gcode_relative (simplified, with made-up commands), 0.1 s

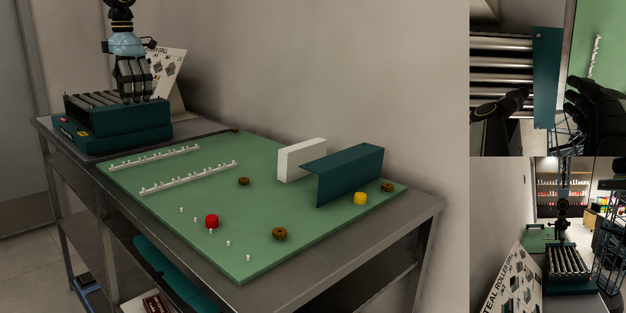R 552 -35 175, -1 -1 -100, -36 -93 2, 69, tips 0 -48 176, 30 44 178, 0 44 178, -30 44 178. Base. Camera -227 -853 384, 81 47 -36, 50 -86 0

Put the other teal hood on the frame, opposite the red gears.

G91 G1 X0.0 Y-18.6 Z7.0 A0.0 B0.0 C0.0 S68.7
